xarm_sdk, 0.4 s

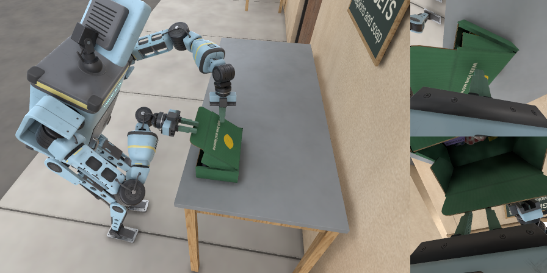R 511 -35 213, 99 0 -11, 0 100 1, 30. L 610 81 169, 4 -25 -97, 99 17 0, 0. Base. Camera 692 -819 973, -12 69 -71, 99 17 0
right.set_servo_cartesian([511.2, -35.5, 212.7, 177.3, 83.8, 177.3])
right.set_gripper_position(234)
left.set_servo_cartesian([610.1, 81.4, 168.9, 180.0, 15.0, 99.9])
left.set_gripper_position(0)
base.move(0.0, 0.0, 0.0)

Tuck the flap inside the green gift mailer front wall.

right.set_servo_cartesian([508.6, -35.7, 198.1, 177.2, 83.7, 177.2])
left.set_servo_cartesian([610.5, 81.5, 166.2, 180.0, 14.9, 99.9])
base.move(0.1, 0.0, 0.0)
